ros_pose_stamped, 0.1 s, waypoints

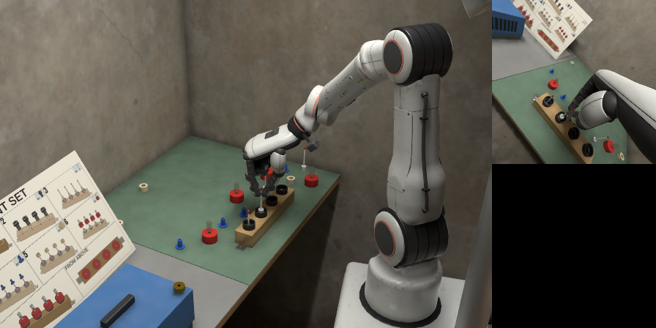R 440 -285 119, 7 0 -100, 99 12 7, 0, tips 21 54 176, 23 74 178, 9 64 89, -14 60 80, -31 59 72. Base. Camera 115 1012 959, 24 -84 -49, -96 -27 -1
pose: {position: {x: 0.4403, y: -0.2846, z: 0.1186}, orientation: {x: 0.662, y: 0.749, z: 0.023, w: 0.029}}
gripper: {position: 0.0000}
thumb: {thumb_x: 0.0211, thumb_y: 0.0543, thumb_z: 0.1761}
index: {index_x: 0.0235, index_y: 0.0744, index_z: 0.1780}
middle: {middle_x: 0.0094, middle_y: 0.0641, middle_z: 0.0888}
ring: {ring_x: -0.0141, ring_y: 0.0602, ring_z: 0.0798}
little: {little_x: -0.0311, little_y: 0.0593, little_z: 0.0724}
base: {forward: 0.0000, left: 0.0000, turn_left: 0.000}

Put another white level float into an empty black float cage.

pose: {position: {x: 0.4395, y: -0.2844, z: 0.1130}, orientation: {x: 0.662, y: 0.749, z: 0.023, w: 0.030}}
gripper: {position: 0.0004}
thumb: {thumb_x: 0.0223, thumb_y: 0.0624, thumb_z: 0.1737}
index: {index_x: 0.0252, index_y: 0.0662, index_z: 0.1749}
middle: {middle_x: 0.0094, middle_y: 0.0640, middle_z: 0.0886}
ring: {ring_x: -0.0142, ring_y: 0.0598, ring_z: 0.0803}
little: {little_x: -0.0304, little_y: 0.0590, little_z: 0.0726}
base: {forward: 0.0006, left: -0.0001, turn_left: 0.000}
